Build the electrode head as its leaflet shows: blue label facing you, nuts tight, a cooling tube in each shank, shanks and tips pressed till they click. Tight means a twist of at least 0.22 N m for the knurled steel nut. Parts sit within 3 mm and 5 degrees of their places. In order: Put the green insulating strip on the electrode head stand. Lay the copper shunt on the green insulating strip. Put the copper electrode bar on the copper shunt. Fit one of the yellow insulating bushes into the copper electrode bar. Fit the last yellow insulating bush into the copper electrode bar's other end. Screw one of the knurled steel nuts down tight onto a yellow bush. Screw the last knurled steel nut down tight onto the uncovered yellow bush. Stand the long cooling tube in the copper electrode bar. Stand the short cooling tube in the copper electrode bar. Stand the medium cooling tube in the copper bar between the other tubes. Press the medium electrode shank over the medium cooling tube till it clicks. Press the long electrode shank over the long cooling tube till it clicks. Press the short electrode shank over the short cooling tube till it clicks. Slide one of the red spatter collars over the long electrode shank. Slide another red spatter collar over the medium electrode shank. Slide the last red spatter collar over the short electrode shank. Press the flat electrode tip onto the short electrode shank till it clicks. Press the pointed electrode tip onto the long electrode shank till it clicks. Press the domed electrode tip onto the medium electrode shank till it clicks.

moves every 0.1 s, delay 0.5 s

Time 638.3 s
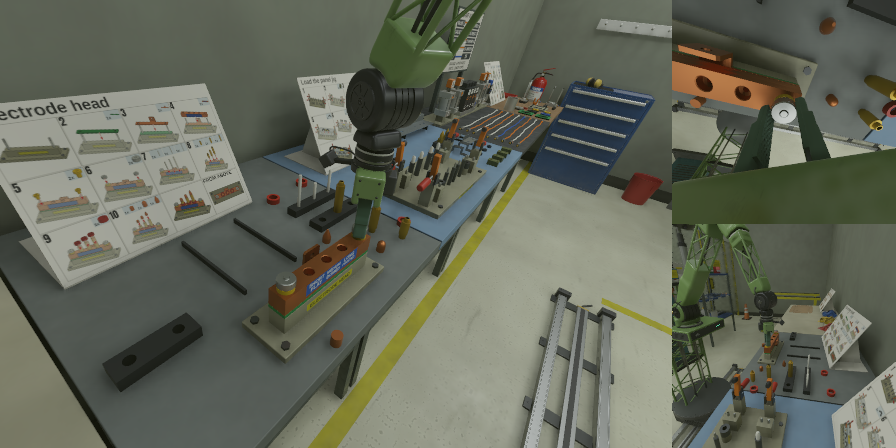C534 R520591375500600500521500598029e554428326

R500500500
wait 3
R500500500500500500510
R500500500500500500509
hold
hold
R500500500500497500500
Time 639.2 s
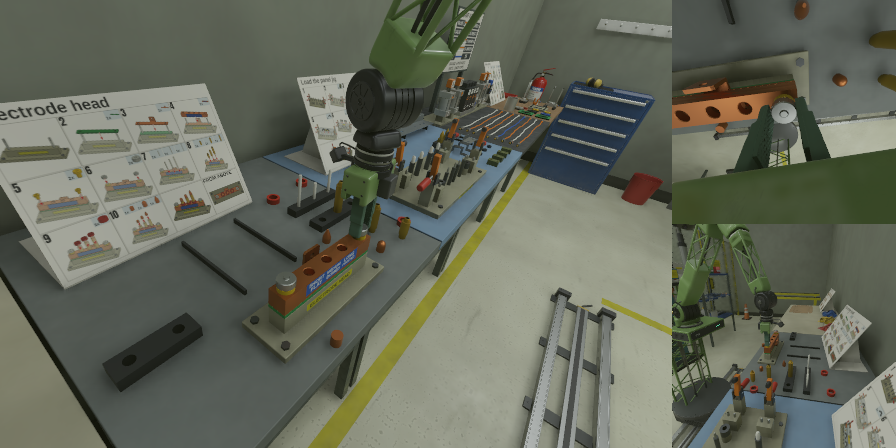C534 R520591375500600500552500585029e554428326

R499500500500484500500
R499500499500469500500
R499500499500461500500
R499499500500460500500
R499499500500460500500
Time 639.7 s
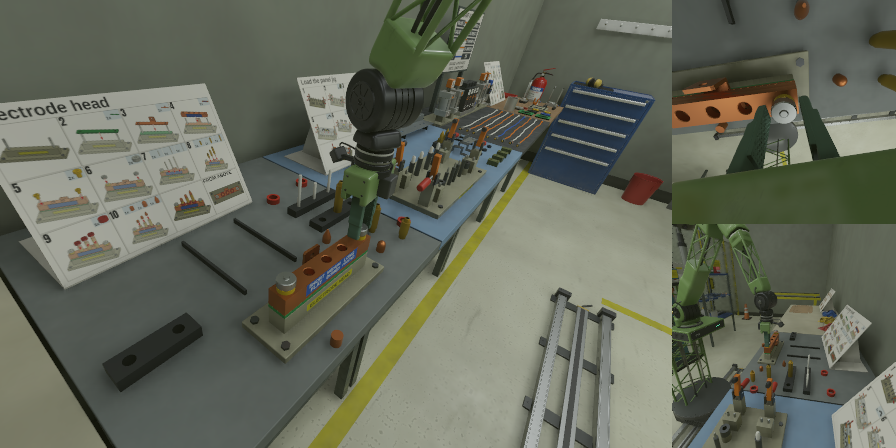C534 R520591375500600500550500586038e554428326

R500500500500460500500
R500500500500460500500
R500500500500459500500
R500500500500459500500
R500500500500460500500
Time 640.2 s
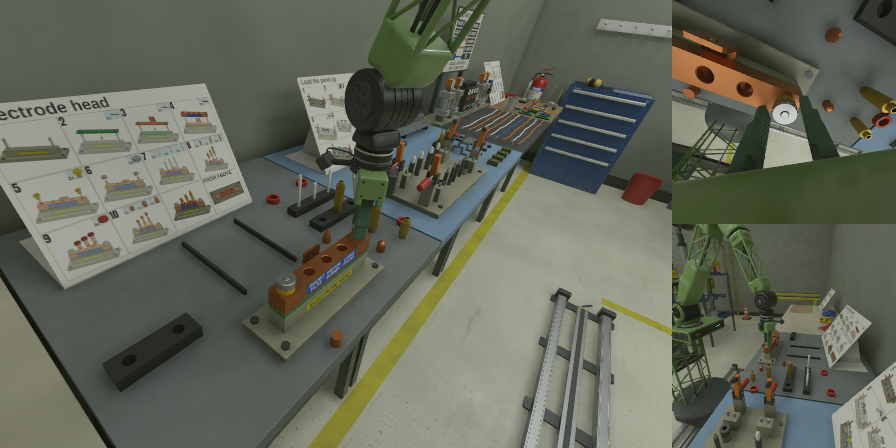C534 R519590375500600500486500599038e554428326

R500500500500460500500
R500500500500460500500
R500500500500460500500
R500500500500460500500
R500500500500460500500
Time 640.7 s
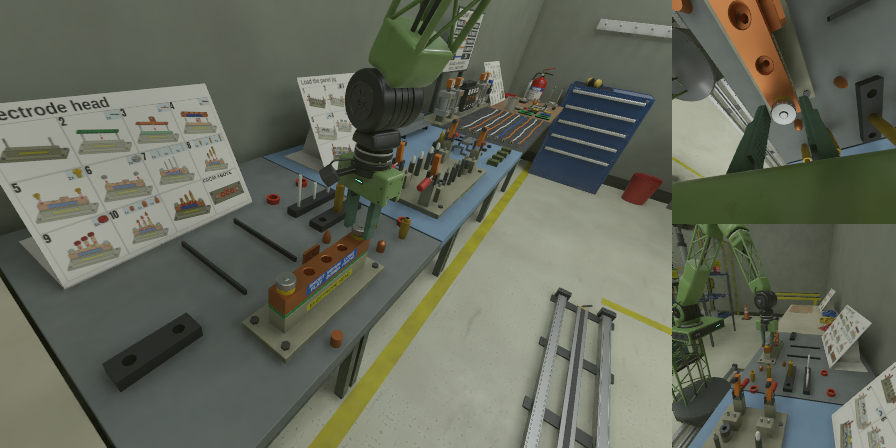C534 R519590375500600501426500568038e554428326

R500500500500460499500
R500500500500460499500
R500500500500459500500
R500500500500459500500
R500500500500460500500
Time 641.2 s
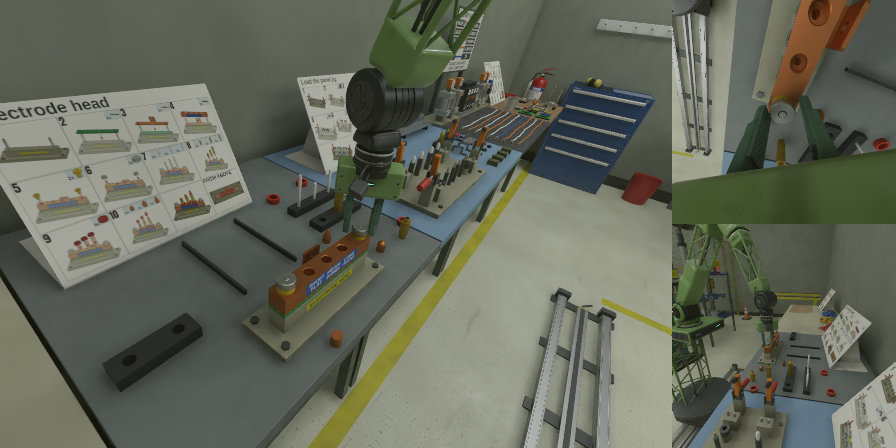C534 R519590375500600500400500492038e554428326

R500500500500460500500
R501500500500460500500
R500500500500460500500
R500500500500460500500
R500500500500460499500
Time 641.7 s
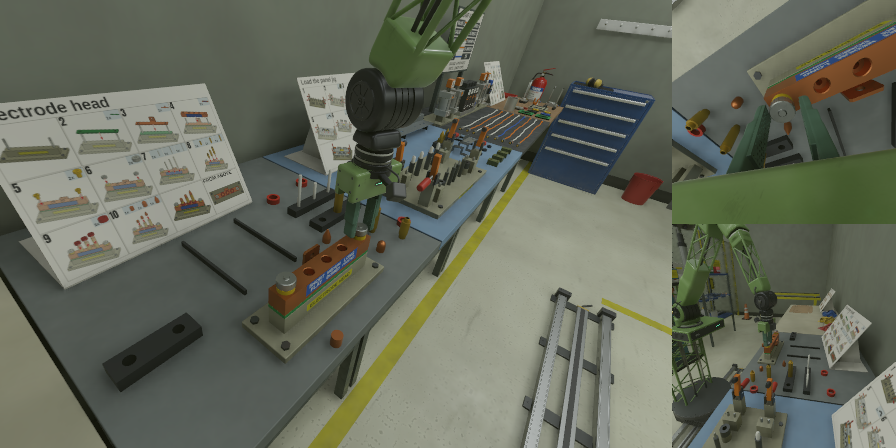C534 R519590375500600500428500431038e554428326

R500500500500460499500
R499500500500460500500
R500500500500459500500
R500500500500459500500
R500500500500460500500
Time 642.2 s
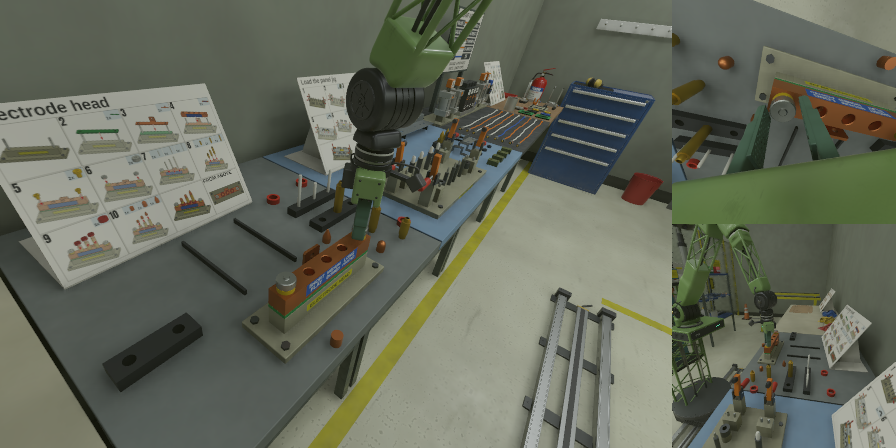C534 R520590375500600500495500400038e554428326

R500500500500460500500
R500500500500460500500
R500500500500460500500
R500500500500460500500
R500500500500460500500
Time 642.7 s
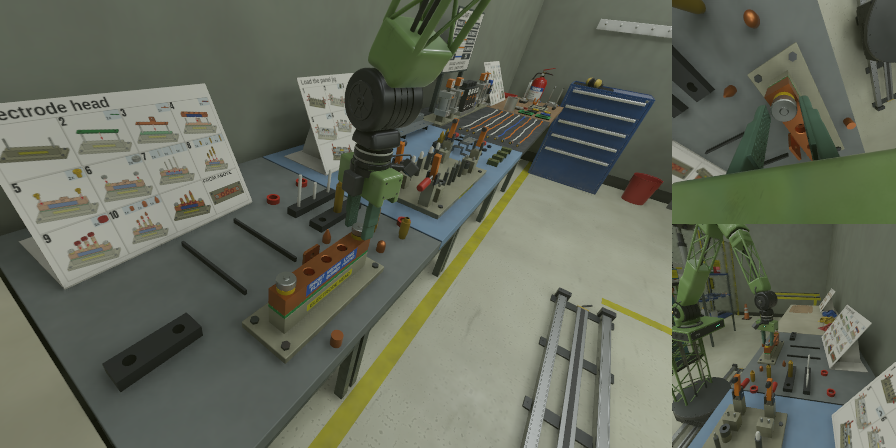C534 R519590375500600500565500424038e554428326

R500500500500460500500
R500500500500470500500
R500500500500486500500
hold
R500500500500500500462
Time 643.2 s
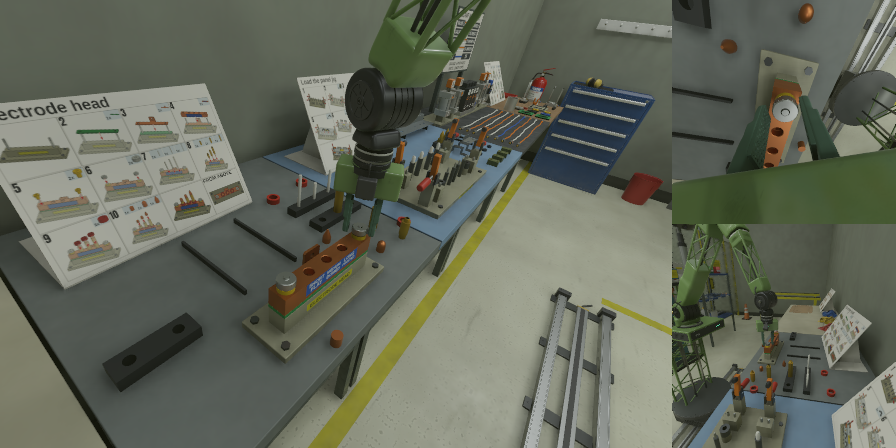C534 R519590375500600500600500496038e554428326

hold
hold
hold
hold
R498500500500511500500
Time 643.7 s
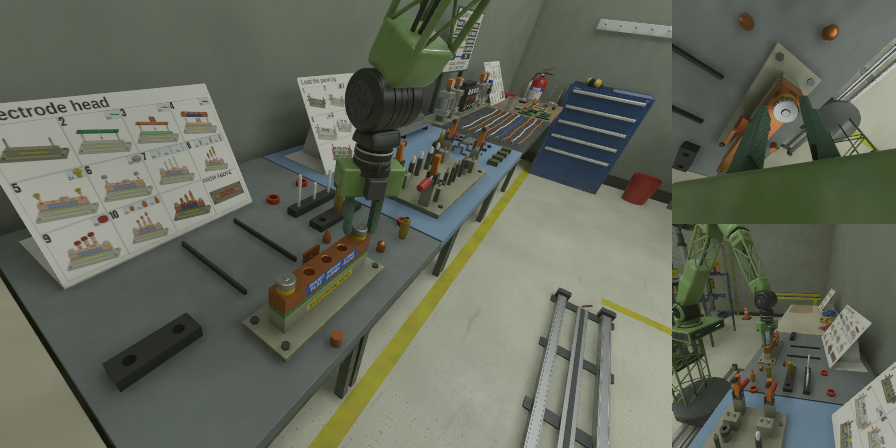C534 R519590375500600500597500524035e554428326

R498500500500528500500
R498500500500539500500
R498500500500542500500
R498500500500542500500
R498500500500542500500
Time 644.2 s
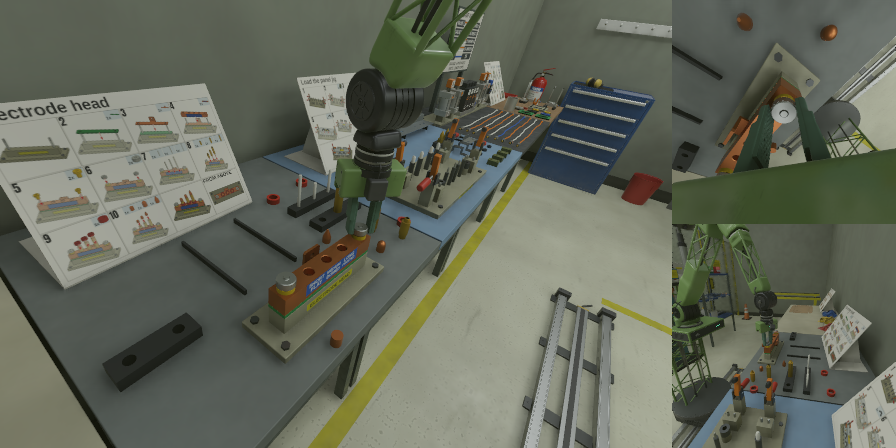C534 R520591375500600500598500518029e554428326

R498500500500542500500
R498500500500543500500
R498500500500543500500
R498500500500542501500
R498500499500542501500
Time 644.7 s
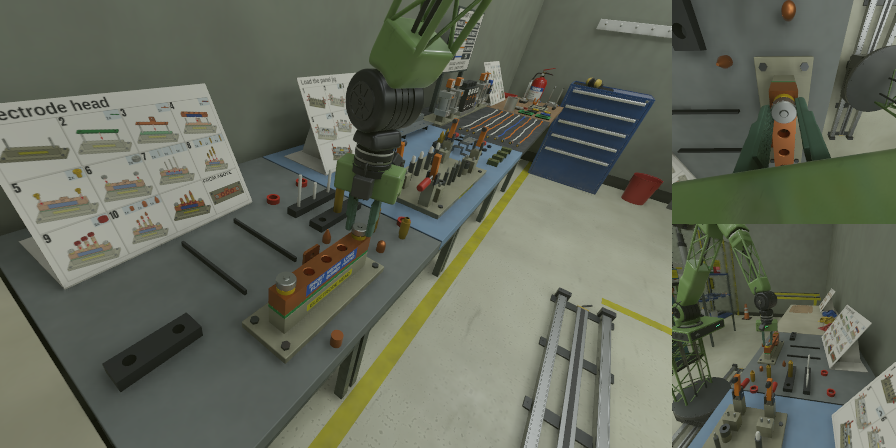C534 R520591375500600500588500453029e554428326

R498500500500543500500
R498500500500543500500
R498500500500542501500
R498500499501542501500
R498500500501542500500
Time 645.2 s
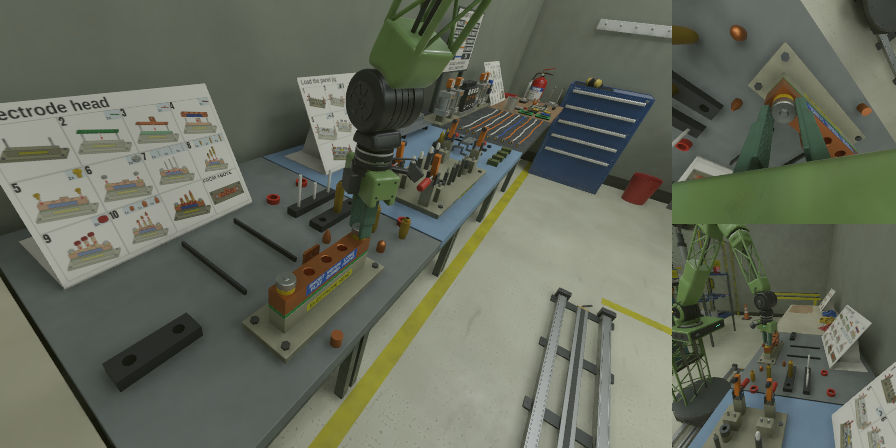C534 R520591375500600500522500403029e554428326

R498500499500542500500
R498500499500543501500
R498500499500543501500
R498500499500542501500
R498500499500542501500
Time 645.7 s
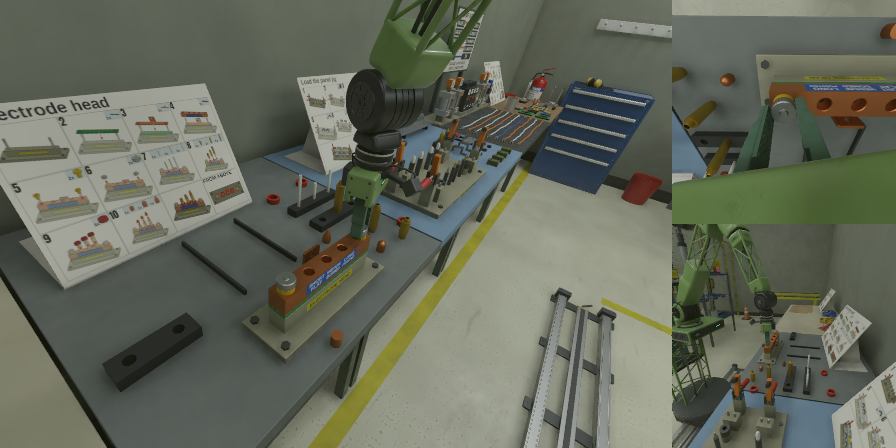C534 R520591375500600500454501411029e554428326

R498500499500542501500
R498500499500542501500
R498500499500543501500
R498500499500543501500
R498500499500542501500
